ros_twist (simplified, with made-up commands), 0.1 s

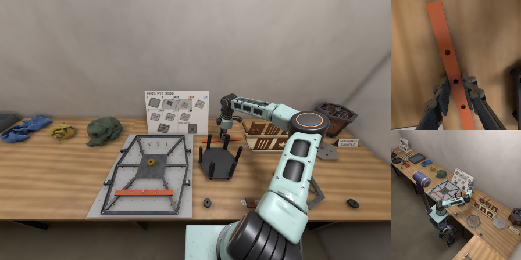R 600 -43 876, 0 -1 -100, -100 -9 0, 24. Base. Camera 3 135 1512, 73 0 -69, 0 -100 0

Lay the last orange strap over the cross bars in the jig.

twist: {linear: {x: -0.005, y: 0.035, z: 0.080}, angular: {x: 0.00, y: 0.00, z: 0.00}}
gripper: {position: 0.000}
cmd_vel: {linear: {x: 0.000, y: 0.000}, angular: {z: 0.00}}
